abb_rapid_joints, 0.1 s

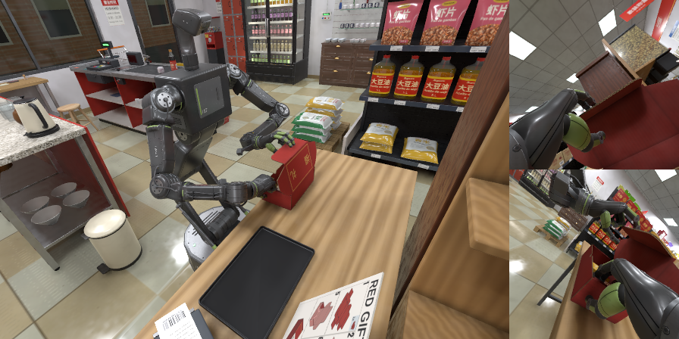R joints 23 30 -21 87 94 -75 -73, 450 -118 845, 5 43 -90, 5 90 44, 20, tips 16 32 122, 23 67 124, 6 67 124, -10 42 64, -21 39 58. L joints 48 24 -97 114 -61 -94 96, 471 21 977, 93 -4 -36, -36 -1 -93, 46, tips 15 -21 124, 26 -82 124, 6 -83 125, -9 -41 62, -22 -40 56. Torso joints 435. Base. Camera 868 -758 1477, -49 67 -56, 83 56 -7
T_ROB_R: MoveAbsJ [23.3,30.0,-21.4,87.1,94.1,-75.4,-73.0], vmax, fine, tool0;
T_ROB_R: g_MoveTo 20.1;
T_ROB_R: Set_thumb [15.7,31.8,122.1];
T_ROB_R: Set_index [23.1,67.2,124.2];
T_ROB_R: Set_middle [6.3,66.6,123.6];
T_ROB_R: Set_ring [-10.0,41.6,63.9];
T_ROB_R: Set_little [-21.2,38.9,57.7];
T_ROB_L: MoveAbsJ [47.7,24.5,-97.1,113.7,-60.7,-93.9,95.8], vmax, fine, tool0;
T_ROB_L: g_MoveTo 46.0;
T_ROB_L: Set_thumb [15.0,-21.4,124.3];
T_ROB_L: Set_index [25.8,-82.0,124.0];
T_ROB_L: Set_middle [6.0,-83.0,124.6];
T_ROB_L: Set_ring [-9.4,-40.5,61.8];
T_ROB_L: Set_little [-21.6,-39.7,55.8];
Set_torso [435.2];
Set_base [0.0,0.0,0.0];

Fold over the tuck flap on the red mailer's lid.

T_ROB_R: MoveAbsJ [23.3,29.8,-21.8,86.1,93.8,-75.7,-73.0], vmax, fine, tool0;
T_ROB_R: g_MoveTo 40.5;
T_ROB_R: Set_thumb [15.0,18.2,124.3];
T_ROB_R: Set_index [23.5,74.7,125.4];
T_ROB_R: Set_middle [6.3,74.3,125.3];
T_ROB_R: Set_ring [-10.0,40.2,65.9];
T_ROB_R: Set_little [-21.4,38.9,59.8];
T_ROB_L: MoveAbsJ [49.1,25.1,-92.8,117.7,-45.8,-92.5,91.2], vmax, fine, tool0;
T_ROB_L: g_MoveTo 48.0;
T_ROB_L: Set_thumb [15.1,-20.0,124.3];
T_ROB_L: Set_index [22.6,-80.8,123.5];
T_ROB_L: Set_middle [5.5,-84.3,124.1];
T_ROB_L: Set_ring [-9.9,-40.6,62.8];
T_ROB_L: Set_little [-21.6,-39.9,57.8];
Set_base [0.1,0.0,0.0];
